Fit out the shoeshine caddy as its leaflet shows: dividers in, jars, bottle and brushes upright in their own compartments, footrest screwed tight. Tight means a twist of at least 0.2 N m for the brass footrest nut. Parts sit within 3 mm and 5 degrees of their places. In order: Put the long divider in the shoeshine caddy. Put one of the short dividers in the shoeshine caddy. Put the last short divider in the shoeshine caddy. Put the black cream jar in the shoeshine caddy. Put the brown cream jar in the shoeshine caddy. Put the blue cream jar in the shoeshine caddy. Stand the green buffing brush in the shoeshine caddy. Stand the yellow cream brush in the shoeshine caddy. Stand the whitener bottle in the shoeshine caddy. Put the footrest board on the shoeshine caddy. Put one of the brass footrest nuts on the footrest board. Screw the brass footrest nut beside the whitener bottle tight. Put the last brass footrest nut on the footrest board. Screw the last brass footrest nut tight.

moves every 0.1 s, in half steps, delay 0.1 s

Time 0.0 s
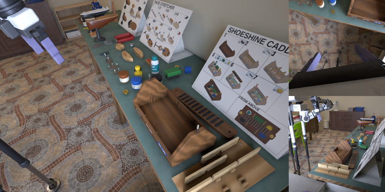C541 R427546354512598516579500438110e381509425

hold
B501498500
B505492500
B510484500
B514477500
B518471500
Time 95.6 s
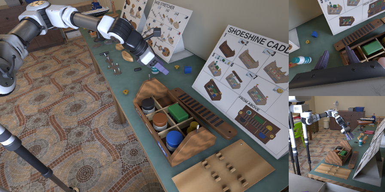C541 R512587394563576514523500403054e394534423

R472498608502472499500e459496497
R471498607502470499500
R471500607500470500500
R471500604500472500500
R473502597500474500500
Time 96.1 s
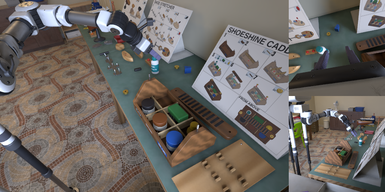C541 R505587423557576531547500412054e384533423

R476500584500478500500
R482500566501482502500
R487500547501486502500
R493500524
hold
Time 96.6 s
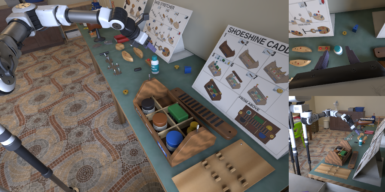C541 R500587441551577540561500421054e380534423

hold
R500500500
R501502502
R505514503e508502501
R511528507e513510503
R515542509e519522505
R517552512499500498500e515532506
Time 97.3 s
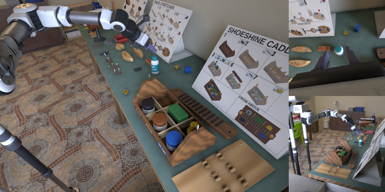C541 R501590442551577540562500421054e381535423

R517550512
R513546510
R511534507
R508522506
R504510505
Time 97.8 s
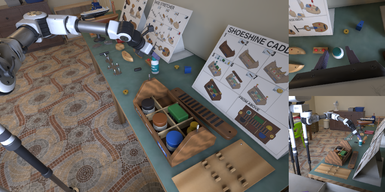C541 R505602444551576539562500421054e385543424

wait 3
R500500500500500500460
R500500500500500500460
R500500500500500500460
hold
hold
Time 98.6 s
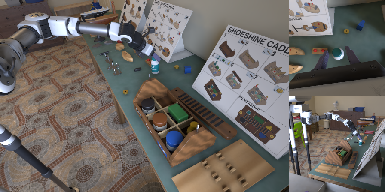C541 R506603445551576539562500421053e386544424

R500500500500500500461
hold
hold
R500488500
R500466500
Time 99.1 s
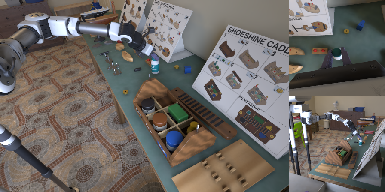C541 R506603445551576539562499421027e386544424

R500438500
R500414500
R500398500
R500392500500498500500
R501394492e501438489
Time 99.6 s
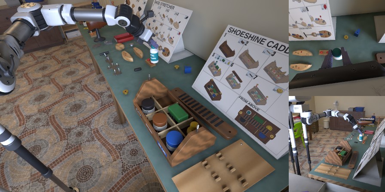C541 R505583445551576539562499421027e385535423

R504400473
R508422447
R511456416500498500500
R513482399
R514496391
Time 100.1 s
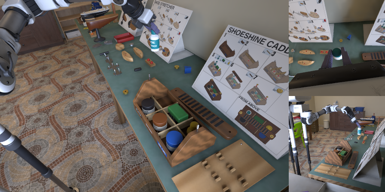C541 R507564431550576540563499422027e387521421

R514498391500498500500
R514500391e554506500
R514500391e560512500
R515502389
R514498391500498500500
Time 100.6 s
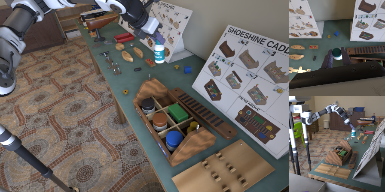C541 R510563402550576541564500423027e398519420

R514500391e578498485
R513518402e580526491
R511548421e572538493
R507572448500498500500e553536495
R502584477e531536500
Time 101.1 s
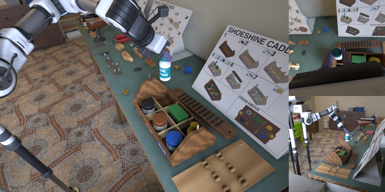C541 R513570377549577541565500424027e418521417

R501578494e515532503
R500562500
R499540498
hold
hold
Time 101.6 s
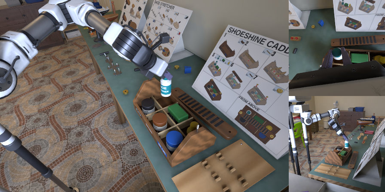C541 R513586376549576542565500424027e423529417

hold
hold
R500520500
R498540501
R500554500
R500554500
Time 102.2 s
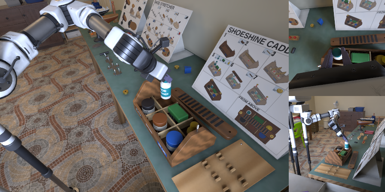C541 R513590376549576542565500424027e424531417

R500544500
R500530500
R499514498
hold
R498500501
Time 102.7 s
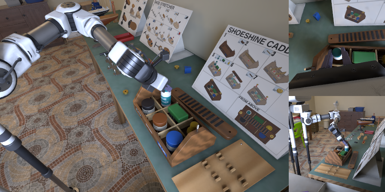C541 R513600376549576542565500424027e425537417

hold
R500500500
hold
R500500500500500500513
hold
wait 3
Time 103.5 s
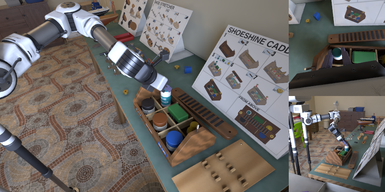C541 R513600376549576542565500424027e425537417

hold
R500490500
R500472500
R500452500
R500436500
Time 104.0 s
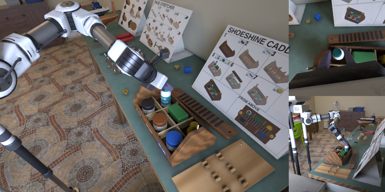C541 R513597376549576542565500424040e425535417

R500432500
R500436500e492460494
R500456500
R501478502
hold
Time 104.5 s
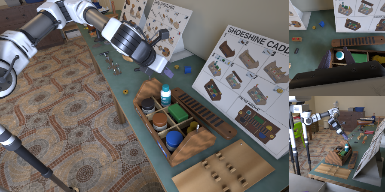C541 R513582376549576542565500424040e422526417

hold
hold
R504504499501506504536
R509508498501514507500
R516510497500522510500
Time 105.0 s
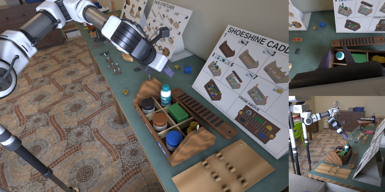C541 R514581376549577541564501423040e422526417

R517512499502526512500
R519516498501530514500
R520516496503532516500
R520516496503534516500
R520516496503534516500
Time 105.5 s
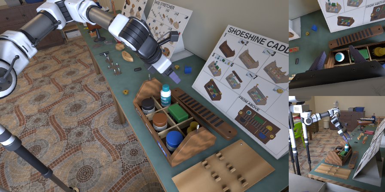C541 R518585375548582531543508410076e422527417

R519516498503532516500
R520516496501532514500
R520516496500534516500
R519516498501534517500
R519516498503534516500
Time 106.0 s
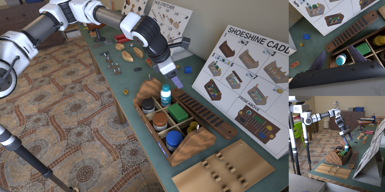C541 R524589374543588518512514402076e424529416

R519516498503532516500
R517516499503532516500
R517516499501532514500
R519516498501534514500
R517516499503534516500
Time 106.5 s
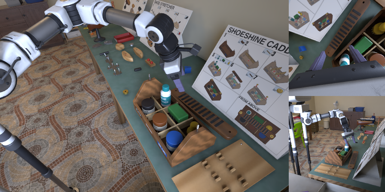C541 R528593374534594508480516403076e430531414

R517516499503534516500
R517516499503532516500
R517516499503532516500
R517514499503532516500
R517514499503532516500
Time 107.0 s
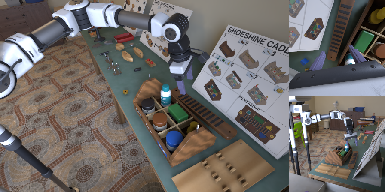C541 R533597373522598502450513414076e438534411

R517514499501534514500
R516516500501534514500
R517514502503532516500
R516514500503528516500
R513512500503526513500
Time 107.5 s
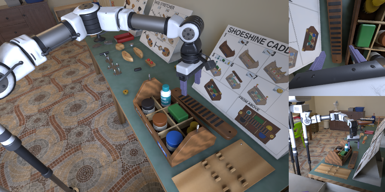C541 R538601373508600499425505434076e448537404

R511510501502520509500
R508506501501514507500
R506502501500508503500
hold
hold
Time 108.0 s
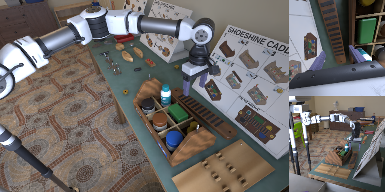C541 R540604373500600500415499447076e454539399

hold
R503518495
R509536485
R513556479
R515564475
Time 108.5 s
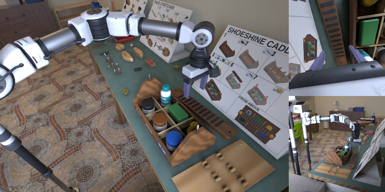C541 R541607372500600499415500447076e455541399

R515566475
R515558477
R512544483
R507530486
hold
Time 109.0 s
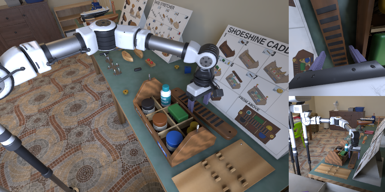C541 R545622366500600499415500447076e460549394

R502504499
R501500502
hold
R500500500500500500460
R500500500501500502460
R500500500501500502460
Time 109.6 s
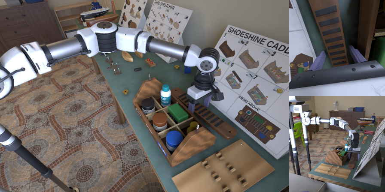C541 R545624365500600499415500447076e460550393

R500500500500500500460
R500500500500500500460
R500500500500500500490
R500496500500500500490
R500476500500500500490
R500450500
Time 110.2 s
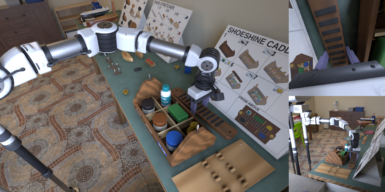C541 R545624365499600500415500447053e461550393

R499424498
R495408497
R482398491500502500500
R469396484500504500500
R458400480500506500500
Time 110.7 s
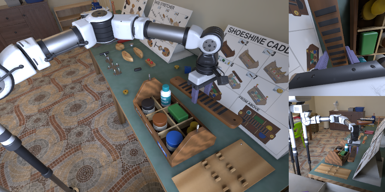C541 R544605364500600500415500448053e458540395

R453402477500506500500
R448404475500506500500
R442412470498506501500
R428434463498506501500
R417460459500506500500
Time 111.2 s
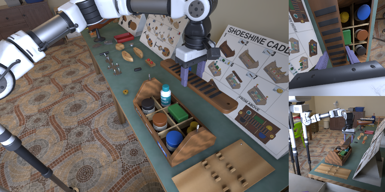C541 R531579358501600500412501452053e450525400

R419490461501506502500
R430514465500506503500
R458532477
R485538491
R499528498
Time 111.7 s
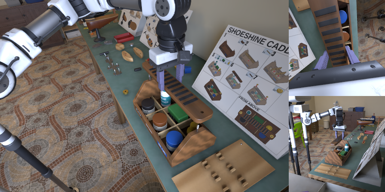C541 R513578349500600501410501457053e441522405

hold
hold
hold
R500500500499500498500
R500504497
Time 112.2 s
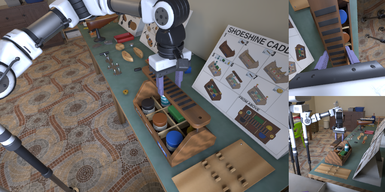C541 R513581349500600501410500457053e442523406

R499508496
R499510498
R500512500
R500512500
R499512498
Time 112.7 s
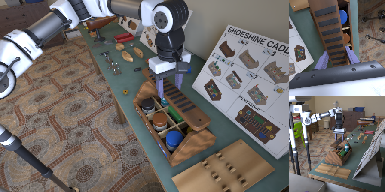C541 R512584349500600500410500457053e442524406

R500510500
R500510500497500500500
R500498500500500500500
hold
hold
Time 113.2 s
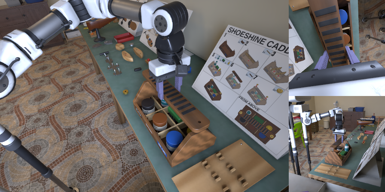C541 R512585348500600500410500457053e442525406

hold
hold
hold
R500500500497500500500
R500502500
R500506500
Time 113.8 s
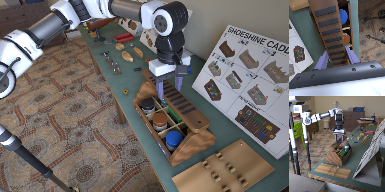C541 R512585348500600500410500457053e442525406

hold
hold
R500506500
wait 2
R502506499
hold
R499506498
R497506500
hold
R498506501
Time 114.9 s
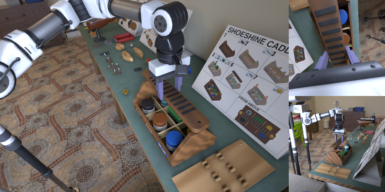C541 R512585348501600500410501457053e442525406

R500506503
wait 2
R503506503
R505506503
R504506502
R499502498
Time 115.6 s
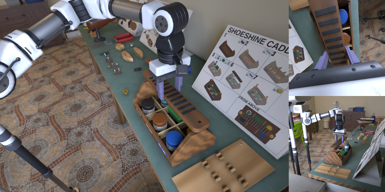C541 R513586349500600499410500457053e442526406

R499502498
R499502498500498500500
R500504500
R500504500
R500506500
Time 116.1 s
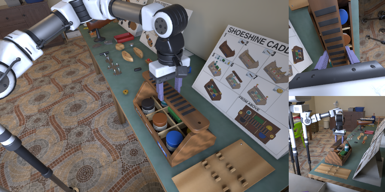C541 R512587349500600499410500456053e442526406

R500506500
R500506500
R500504500
R500506500
R500506500
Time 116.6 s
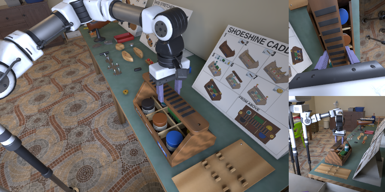C541 R512589349500600499410500456053e442527407

R500506500
R500506500500502500500
R500508500
hold
R500508500501500502500
hold
R500508500501498502500
R500506500
R500500500500500500500
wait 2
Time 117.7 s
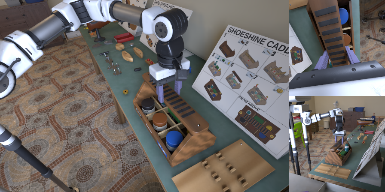C541 R512589349500600500410500456053e442527406

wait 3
R500504500
R500508500
R500512500
R500516500
R500520500
R500524500
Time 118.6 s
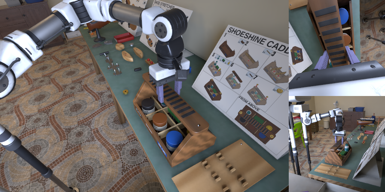C541 R512589349501600500410500456053e442527406

R501500502
hold
hold
hold
hold
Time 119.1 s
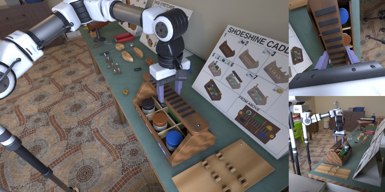C541 R513589349500600500410500456053e442527406

hold
R500502500
R500504500499500498500
hold
hold
R500506500
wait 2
R502506499
hold
R499506498
R497506500
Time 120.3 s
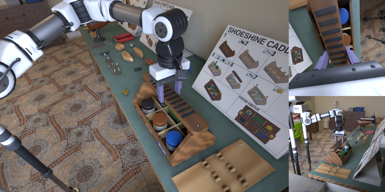C541 R513589349500600500410500456053e442527406

hold
R498504501
R498506501
R500506503
R500500500
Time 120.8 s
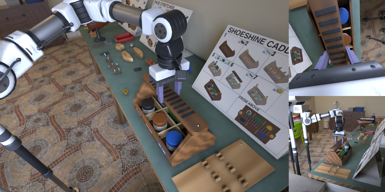C541 R512590349501600499410500456053e442527407

R499500498
R500504497
R500506500
R500506500
R500506500500498500500
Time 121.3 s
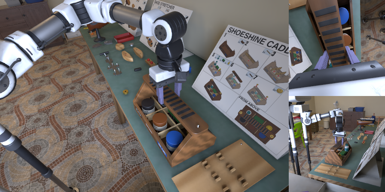C541 R512591349501600499410500456053e442528407

R500506500
R500506500
R500506500
R500506500
hold
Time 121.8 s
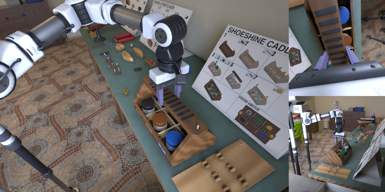C541 R512592349500600500410500456053e442529407

R500506500500500500500
R500508500
hold
R500508500501500502500
R500506500
hold
R500500500500500500500
hold
hold
hold
hold
R500502500500500500513
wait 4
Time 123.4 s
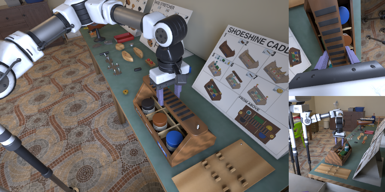C541 R512592349500600499410500456060e442529407

hold
R500498500
R502480499
R500456500
R500438500
R501434502
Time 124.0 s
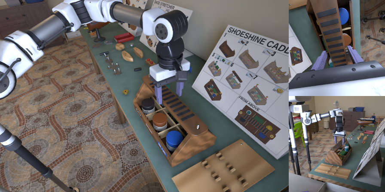C541 R512588349500600499410500456066e442527406

R501454502
R500482500
R500498500
R500500500
R498500501500500500479
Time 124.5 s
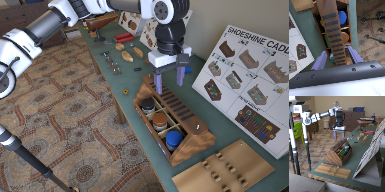C541 R512579349500600499410500456066e441522406

R490500510500494500500
R481500521500484500500
R470500535500476500500
R459500544500470500500
R452500552500464500500
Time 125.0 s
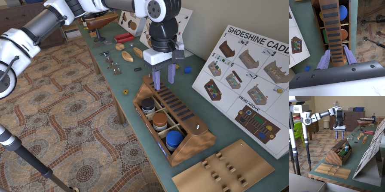C541 R508579355500600500416500445045e436521408

R449500555500462500500
R449500555500462500500
R449500555501462502500
R450502556501460502500
R452504555500460500500
